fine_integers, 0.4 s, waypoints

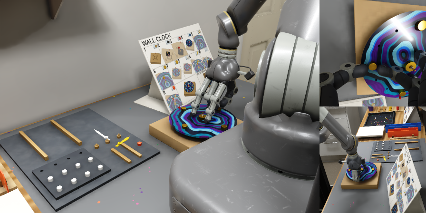R 482 -335 78, -1 9 -100, -8 99 9, 18, tips 0 -22 158, 30 96 176, 0 19 160, -30 95 176. Base. Camera -107 379 529, 71 -55 -44, -62 -79 -1
48238,-33482,7753,1226,-31333,-1493,1757,0,-2173,15757,3034,9594,17591,0,1914,16028,-3034,9541,17587,0,0,0

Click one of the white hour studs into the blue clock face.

48501,-28163,11208,1219,-31332,-1457,1374,0,-1986,15711,3034,12233,15901,0,1564,15878,-3034,12229,15891,-10,-5,-6
